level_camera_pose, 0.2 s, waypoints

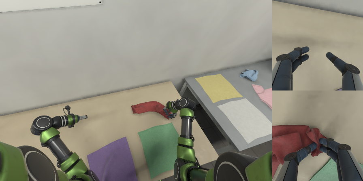R 255 803 395, 1 100 0, 78 -1 -63, 5, tips 0 -11 143, 12 12 145, -12 11 145. L -370 699 312, 0 89 46, 97 -12 22, 45, tips 0 32 146, 12 -31 147, -12 -31 146. Base. Head 0 52. Camera 1599, 0 78 62, 100 0 0
R564701349501600500578499437005t500500500i500500500m500500500 L408675328500589546597488522045t500500500i500500500m500500500 B500500500 E500500

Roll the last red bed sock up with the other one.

R564701349501600499578499437023t500489502i500508501m500509501 L408675328500589545597488523045i500501500 E501500
